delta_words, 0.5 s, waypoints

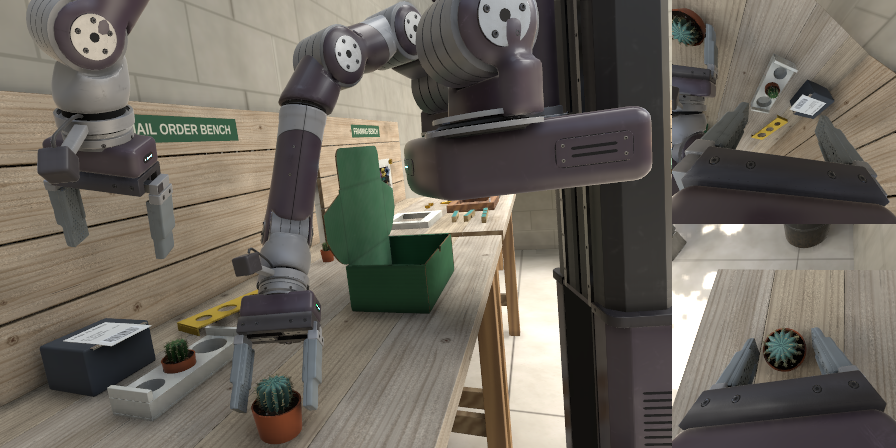R -106 259 457, -10 74 -67, -99 0 15, 74. L -261 56 492, -22 90 39, -97 -26 5, 94. Base. Camera 301, -2 15 99, 99 13 0

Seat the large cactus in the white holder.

R right 0 tipaway 0 close 6 L right 0 tipaway 0
